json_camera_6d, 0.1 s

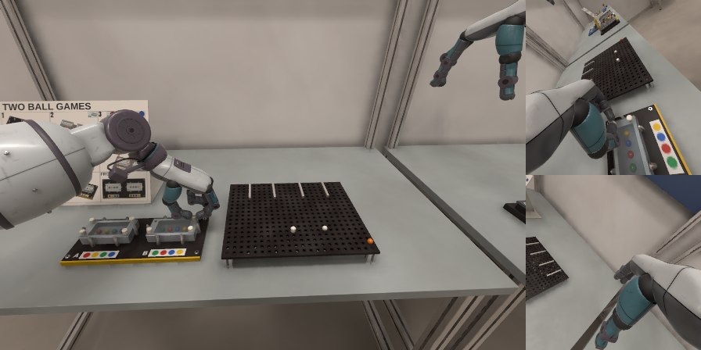R 455 -199 540, 0 85 52, -39 -48 79, 119, tips 21 -14 152, 30 130 154, 6 130 155. L -169 105 613, -5 85 53, -97 10 -24, 0, tips 24 -43 133, 27 -70 136, 9 -56 79. Base. Head -23 31. Camera 1247, 0 -86 -52
{"right": {"position": [0.455, -0.199, 0.540], "rotation": [-0.919, 0.206, -0.335, -0.393, -0.476, 0.786], "gripper": 0.119, "thumb": [0.021, -0.014, 0.152], "index": [0.030, 0.130, 0.154], "middle": [0.006, 0.130, 0.155]}, "left": {"position": [-0.169, 0.105, 0.613], "rotation": [0.257, 0.521, -0.814, -0.965, 0.095, -0.243], "gripper": 0.000, "thumb": [0.024, -0.043, 0.133], "index": [0.027, -0.070, 0.136], "middle": [0.009, -0.056, 0.079]}, "base": [0.000, 0.000, 0.000], "head": [-0.405, 0.543]}

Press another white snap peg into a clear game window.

{"right": {"position": [0.455, -0.199, 0.541], "rotation": [-0.919, 0.206, -0.335, -0.393, -0.476, 0.787], "gripper": 0.119, "thumb": [0.021, -0.014, 0.152], "index": [0.030, 0.130, 0.154], "middle": [0.006, 0.130, 0.155]}, "left": {"position": [-0.169, 0.106, 0.613], "rotation": [0.257, 0.522, -0.813, -0.965, 0.095, -0.244], "gripper": 0.002, "thumb": [0.024, -0.041, 0.133], "index": [0.027, -0.072, 0.136], "middle": [0.009, -0.056, 0.079]}, "base": [0.000, 0.000, 0.000], "head": [-0.405, 0.544]}
